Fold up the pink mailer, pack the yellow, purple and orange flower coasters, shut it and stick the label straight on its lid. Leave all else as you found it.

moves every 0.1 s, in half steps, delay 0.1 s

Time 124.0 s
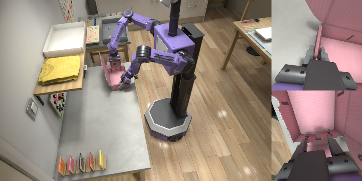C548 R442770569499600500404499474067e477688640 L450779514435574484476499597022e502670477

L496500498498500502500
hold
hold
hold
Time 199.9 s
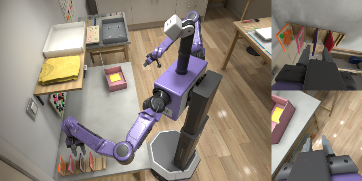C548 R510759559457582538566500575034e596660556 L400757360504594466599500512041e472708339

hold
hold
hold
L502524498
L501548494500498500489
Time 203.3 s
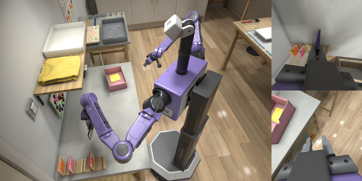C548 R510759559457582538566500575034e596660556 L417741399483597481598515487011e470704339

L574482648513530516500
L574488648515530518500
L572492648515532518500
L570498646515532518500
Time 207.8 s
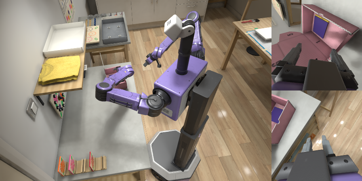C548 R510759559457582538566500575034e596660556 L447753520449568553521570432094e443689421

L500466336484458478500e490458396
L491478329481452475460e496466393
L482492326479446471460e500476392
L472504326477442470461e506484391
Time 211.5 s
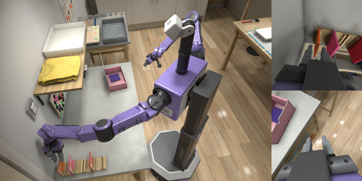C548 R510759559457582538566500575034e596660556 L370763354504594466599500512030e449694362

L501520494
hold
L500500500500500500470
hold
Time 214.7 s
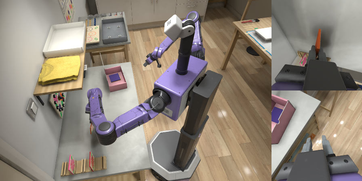C548 R510759559457582538566500575034e596660556 L413758419474591469597523488011e452691357

L598470631506530513500
L596468634506532513500
L590468637508534513500e469446613
L589468639508536513500e475450624
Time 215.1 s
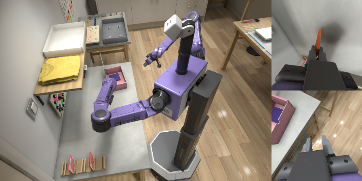C548 R510759559457582538566500575034e596660556 L429753440463590476591531473011e446683370

L586472646508538513500e482456633
L583472652511540514500e492460643
L578476659511542514500e500470644
L572478662513544514500e510480638
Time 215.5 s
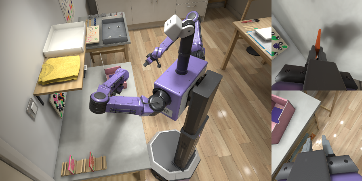C548 R510759559457582538566500575034e596660556 L442749463452587489581539456011e443675391

L564484661513544514500e514494629
L554488661515544514500e518508619
L542496663517546515500e518524606
L529504668519548515500e516538593
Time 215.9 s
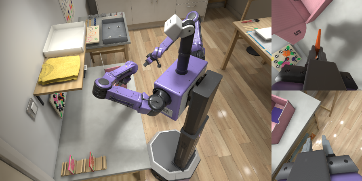C548 R510759559457582538566500575034e596660556 L452746489444583506565548442011e445673413

L513514670519550515500e514554583
L497526671521552515500e512564571
L476540666521552515500e510572557
L458550657523550514500e507576543
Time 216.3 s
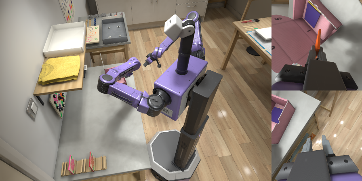C548 R510759559457582538566500575034e596660556 L454749516443577529544559432011e448680428

L437562643522548512500e505578532
L426570624520542513500e506576525
L437578594516532509500e509568527
L458576564509518507500e515562526
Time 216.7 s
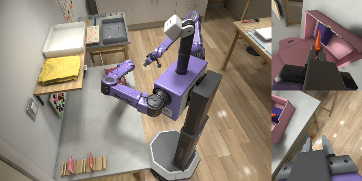C548 R510759559457582538566500575034e596660556 L445759539448569551523568431011e449692435

L480562538e517542526
L489542520e514528520
L495522509e508512511
L498514500500500500539e502506502
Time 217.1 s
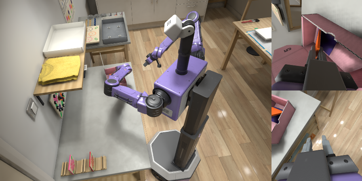C548 R510759559457582538566500575034e596660555 L442768545450567555518571432011e451700439

L501508492e497504496
L504506485500500500540e492506487
L504504477500500500540e489500484
L505502473500500500535e486500478
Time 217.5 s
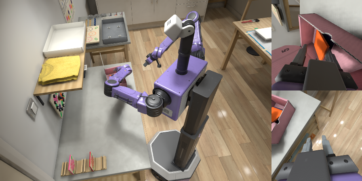C548 R510759559457582538566500575034e596660556 L442770544450566555518571432074e451701439

L504500477e489496482
Le494500491
hold
hold
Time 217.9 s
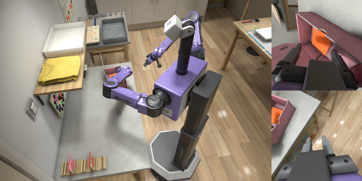C548 R510759559457582538566500575034e596661555 L443770541450566556518571432094e450701436

hold
hold
R510486498475510496503 L507468491
R518472497450518494500e543478480 L517438481501498496500
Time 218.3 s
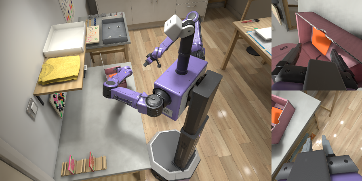C548 R510759559457582538566500575034e596660556 L443770541450567555518571432094e450701436

R522458496428528494500e564488483 L547416466504490477500
R519454493420530495500e573522500 L580420456508480454460
R517456491416532496500e567550513 L612434452511472435460
R515458491414530494500e558566520 L628450456512468427460
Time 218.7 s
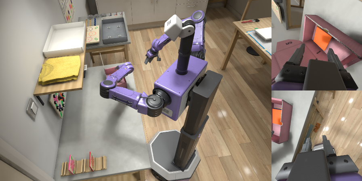C548 R513753558464592511577523560037e604659553 L451758535456571555532569435059e447695431

R515462491412530495500 L639462458511466425460
R515462491414528494500 L645470461511466425460e493494483
R515464491416528494500 L652474462511466425484e494504487
R515464491418528494500 L656478463511466423500e494512489
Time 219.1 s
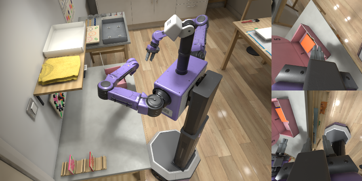C548 R516747557465590473585542530037e612669556 L472752529478581554568553449000e445692427

R513464494418530494500 L658478463511466423500e497522496
R513464494417530492500 L648480466512468427500
R513462496417530492500 L607486475509478446500
R513462496415530492500 L561494488
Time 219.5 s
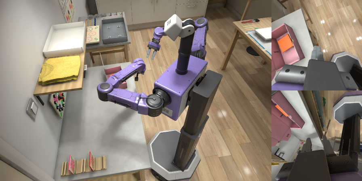C548 R518741556461571442589545495037e614675559 L497748523501581558592523467000e445694426

R513460496416530494500
R514458498416532494500e519544503
R514456498416532494500e526546500 L502500500
R516454499415530492500e532550497
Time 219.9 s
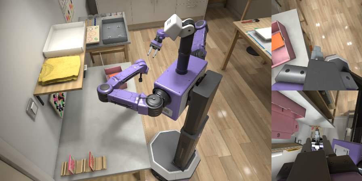C548 R520735556451541423587531462037e615681560 L502748522507580559594515470000e444696425

R518450499416530494500e541550491
R518450501422528493500
R514462500442520496500
hold
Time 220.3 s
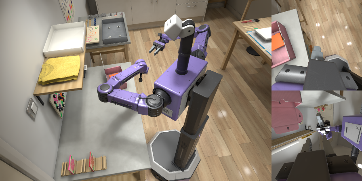C548 R523727556439507421579505439037e621689559 L502748522507580559594515470000e444696425

hold
R500498498
hold
hold
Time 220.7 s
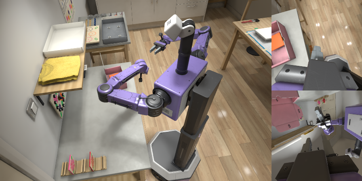C548 R524725556437500423577499437037e624691558 L502748522507580559594514470000e444696425

E492501
E469504
E435509
E402515
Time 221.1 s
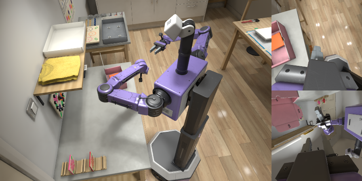C548 R524725556437500423577499437037e624691558 L502748522507580559594515470000e444696425

E382518
E379518
E397515
E430511
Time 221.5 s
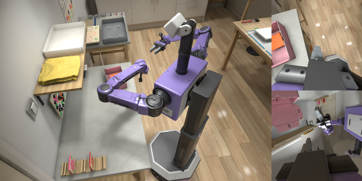C548 R524725556437500423577499437037e624691558 L502748522507580559594515470000e444696425

hold
hold
hold
hold
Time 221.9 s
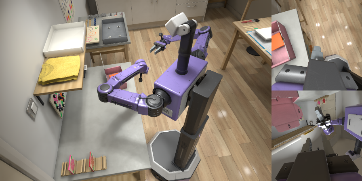C548 R524725556437500423577499437037e624691558 L502748522507580559594515470000e444696425

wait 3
B500500493
B500500479
R502500501 B500500460
R506500502 L504498501 B500500444
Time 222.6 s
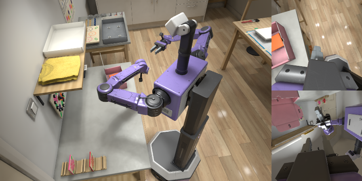C548 R526725556435500424576499435037e626691556 L503748523508580559594514468000e444696428

B500500433
B500500429
R501498498500502500500 L502500501 B500500430
B500500438
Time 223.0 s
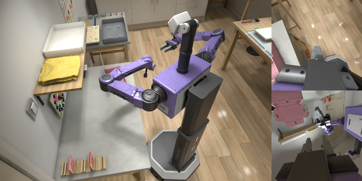C548 R548725561423500436564499423037e647691544 L520748533518580557587515452000e445696449

B500500450
R498500499 L498500499 B500500467
B500500485
R494500500500498500500 L494500498
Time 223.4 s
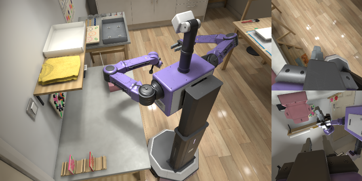C548 R567725562414500449551499414037e662692530 L535748538526580554579515440000e449696467

B500500500
B500500497
B500500494
B500500492
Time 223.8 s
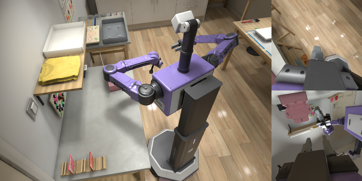C548 R567725562414500449551499414037e662691530 L535748538527580554578514439000e449696467

B500500491
B500500490
B500500488
B500500487
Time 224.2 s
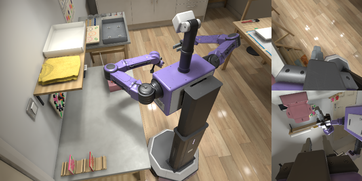C548 R571725562413500451549499413037e665691528 L538748539528580553577515437000e449696470

B500500486
B500500485
B500500484
B500500483
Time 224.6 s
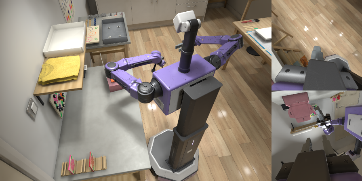C548 R576725562411500454546499411037e668691524 L542748540530580552574515435000e451696474

B500500482
B500500482
B500500481
B500500481
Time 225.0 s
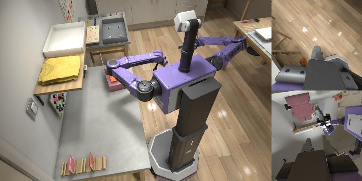C548 R582725561409500459541499409037e672691518 L547748541532580550571515431000e453696480

B500500481
B500500481
B500500481
B500500481
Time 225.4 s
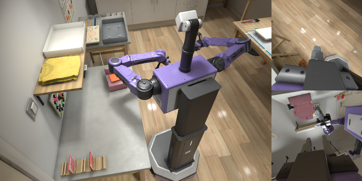C548 R589725560407500464536499407037e677691513 L553748542535580548567515427000e455696486

B500500482
B500500483
B500500483
B500500484
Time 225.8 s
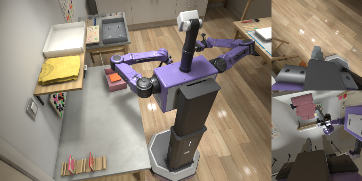C548 R595725559405500469531499405037e681691507 L559748542538580547563515424000e458696491

B500500485
B500500486
B500500487
B500500488
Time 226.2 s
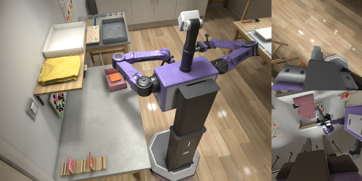C548 R601725557404500473527499404037e683691502 L563748542539580545560515421000e461696496

B500500490
B500500492
B500500493
B500500494
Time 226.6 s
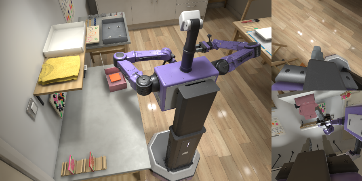C548 R604725556403500476524499403037e685691498 L566748542541580544558515420000e463696499

hold
B500500498
hold
hold
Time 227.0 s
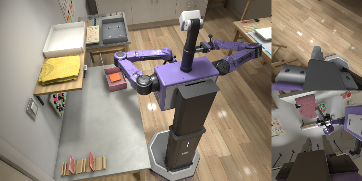C548 R606725556403500477523499403037e686691497 L568748542541580543557515419000e463696500

hold
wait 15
B499500502
B495500511
B490500525
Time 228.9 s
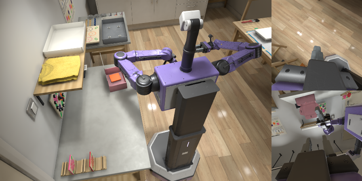C548 R606725556403500477523499403037e686691497 L568748542541580543557515419000e463696500

R498498498 L498498498 B484499540
L496498496 B478499553
R494498497 B473499563
B470498571
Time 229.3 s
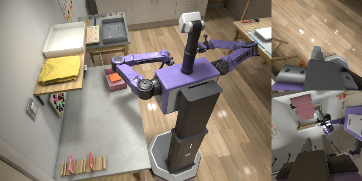C548 R595725554405500467533499405037e681691503 L559748537537580547564514425000e459696484

B468498578
L498500500 B467497581
B466497580
B467497579
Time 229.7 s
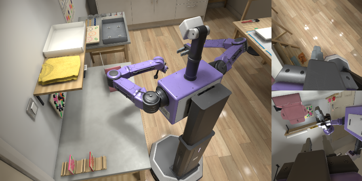C548 R573725545414500448552499414037e668691514 L541748521526580554579514440000e455696449

B469498573
B472498566
B475498557
L501500503 B480499546
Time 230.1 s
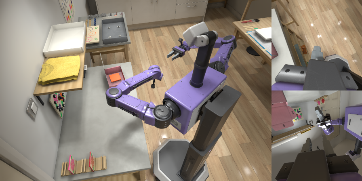C548 R554725532427500431569499427037e653691522 L527748502514580558590515458000e458696413

L502500501 B486499532
R502500501 B492499518
R502502504 B497500506
R502502504 L502502504 B500500492
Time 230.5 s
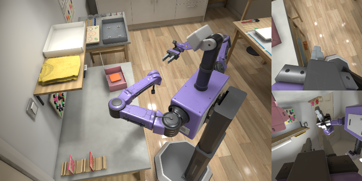C548 R546725524435500424576499435037e646691524 L523747491508580559593515467000e463696397

B501500478
R503500502 B501500464
L504498501 B500500453
B500500443
